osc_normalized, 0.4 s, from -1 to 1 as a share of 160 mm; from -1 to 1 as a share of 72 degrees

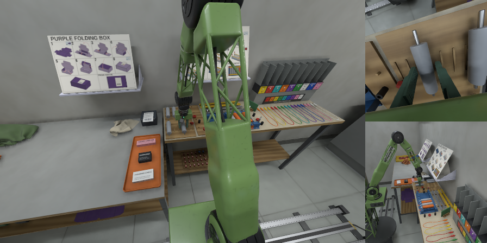R 650 84 11, 0 0 -100, 2 100 0, 42. Base. Camera 23 182 627, 74 -11 -66, -15 -99 0

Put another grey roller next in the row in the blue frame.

[-0.003, 0.001, -0.001, 0.000, 0.000, 0.000, 0.56, 0.000, 0.000, 0.000]
